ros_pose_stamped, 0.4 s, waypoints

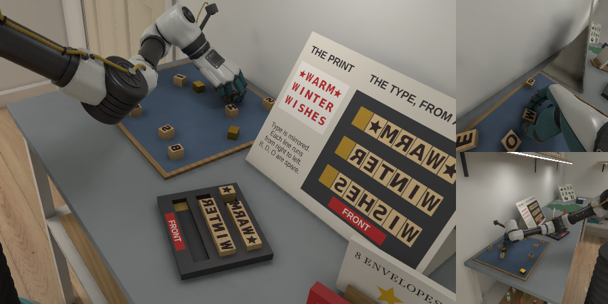R 356 -703 30, 26 -25 -93, -70 -71 -1, 30, tips 15 24 124, 23 69 125, 7 70 125, -10 40 64, -22 40 58. Base. Camera -682 -519 635, 79 -14 -60, -14 -99 6
pose: {position: {x: 0.3560, y: -0.7032, z: 0.0299}, orientation: {x: 0.909, y: -0.373, z: 0.171, w: 0.067}}
gripper: {position: 0.0304}
thumb: {thumb_x: 0.0147, thumb_y: 0.0239, thumb_z: 0.1242}
index: {index_x: 0.0234, index_y: 0.0690, index_z: 0.1250}
middle: {middle_x: 0.0067, middle_y: 0.0697, middle_z: 0.1255}
ring: {ring_x: -0.0099, ring_y: 0.0404, ring_z: 0.0642}
little: {little_x: -0.0217, little_y: 0.0398, little_z: 0.0577}
base: {forward: 0.0000, left: 0.0000, turn_left: 0.000}

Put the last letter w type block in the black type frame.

pose: {position: {x: 0.3589, y: -0.7040, z: 0.0332}, orientation: {x: 0.925, y: -0.380, z: 0.009, w: 0.003}}
thumb: {thumb_x: 0.0149, thumb_y: 0.0240, thumb_z: 0.1242}
index: {index_x: 0.0234, index_y: 0.0696, index_z: 0.1250}
middle: {middle_x: 0.0067, middle_y: 0.0696, middle_z: 0.1255}
ring: {ring_x: -0.0099, ring_y: 0.0404, ring_z: 0.0656}
little: {little_x: -0.0208, little_y: 0.0386, little_z: 0.0599}
base: {forward: -0.0001, left: -0.0001, turn_left: 0.000}
